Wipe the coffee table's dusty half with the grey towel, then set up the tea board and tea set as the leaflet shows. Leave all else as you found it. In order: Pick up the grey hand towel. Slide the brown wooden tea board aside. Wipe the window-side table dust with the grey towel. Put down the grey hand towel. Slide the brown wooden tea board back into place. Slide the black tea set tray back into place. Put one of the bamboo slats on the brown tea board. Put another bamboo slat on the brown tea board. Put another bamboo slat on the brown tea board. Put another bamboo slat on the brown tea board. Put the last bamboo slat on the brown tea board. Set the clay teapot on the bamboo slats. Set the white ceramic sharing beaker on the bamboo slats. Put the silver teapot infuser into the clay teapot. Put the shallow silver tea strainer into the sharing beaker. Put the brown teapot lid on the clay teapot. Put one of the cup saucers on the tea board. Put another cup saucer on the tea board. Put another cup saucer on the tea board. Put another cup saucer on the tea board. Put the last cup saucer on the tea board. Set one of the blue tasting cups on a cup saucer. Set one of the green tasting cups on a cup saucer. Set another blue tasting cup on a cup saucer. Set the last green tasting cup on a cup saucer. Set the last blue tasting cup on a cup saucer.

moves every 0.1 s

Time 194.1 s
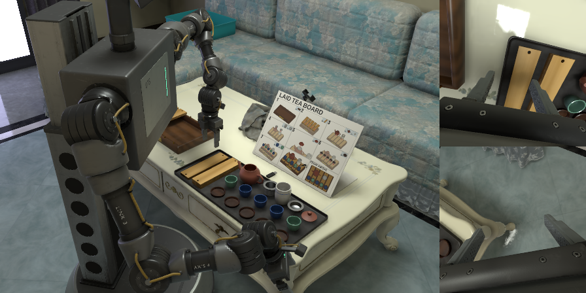C533 R552746447549587505493509401110e459707423 L491746627501600500567500426065e478633672

L530500453e531546481
L528500455
L523500465
L515500475
L508500487
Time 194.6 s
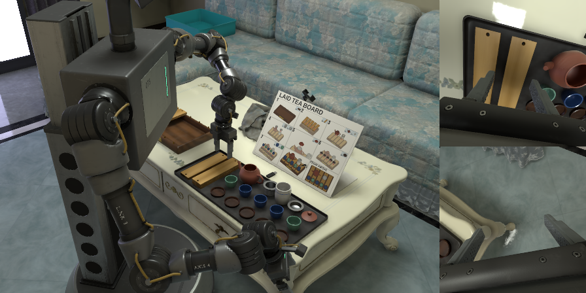C533 R552746447549587505493509401110e459707423 L504746608501600500567500426065e492651663

L503500495
hold
hold
hold
L499510500
L499520500
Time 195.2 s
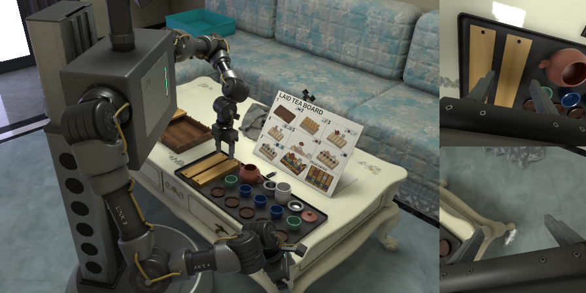C533 R552746447549587505493509401110e459707423 L505747606501600500567500426065e493653662

L498529499
L499530499
L499527500
L500522501
L500513501
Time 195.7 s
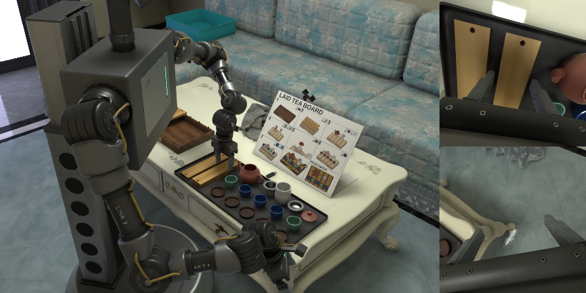C533 R552746447549587505493509401110e459707423 L504761606500600500567500426065e491660660

L500505500500500500480
hold
L500500499
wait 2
L500499500500500500492
hold
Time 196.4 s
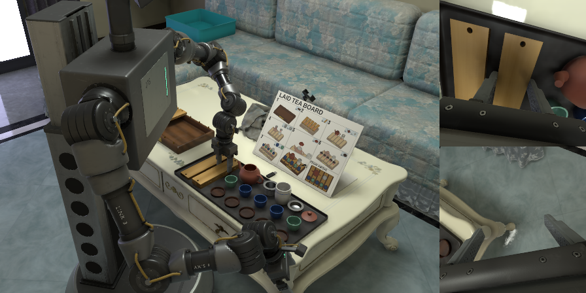C533 R552746447549587505493509401110e459707423 L504762606500600500567500426053e491661659

hold
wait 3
L499488501
L497477504
L491469515
L484468528
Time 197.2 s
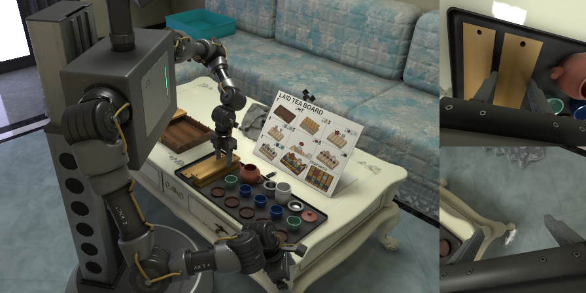C533 R552746447549587505493509401110e459707423 L503755609500600500567500426053e490655662

L477474540
L474483545
L471491548
L472495549
L471498549
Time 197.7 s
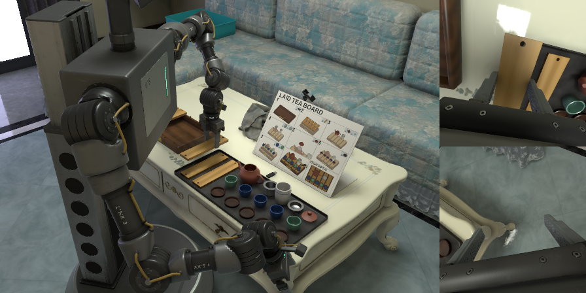C533 R552746447549587505493509401110e459707423 L490747631500600500567500426053e477631673

L471500550
L471500550
L471500550
L471500549
L470500550
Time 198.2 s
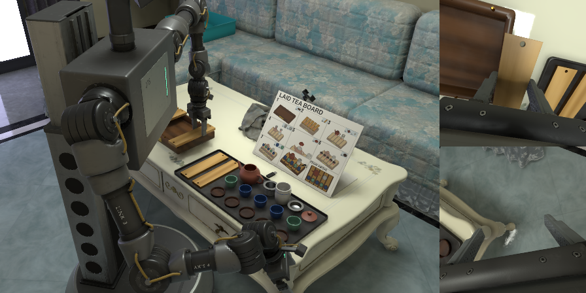C533 R552746447549587505493509401110e459707423 L475747656500600500567500426053e472617674

L471500549
L471500550
L471501549
L471501548
L472504547
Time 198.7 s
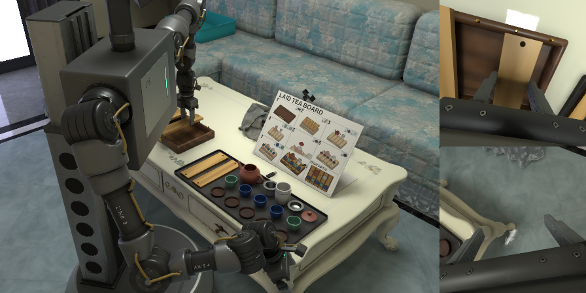C533 R552746447549587505493509401110e459707423 L460748681500600500567500426053e471616674

L474506544
L480510533
L488512521
L494509510
hold
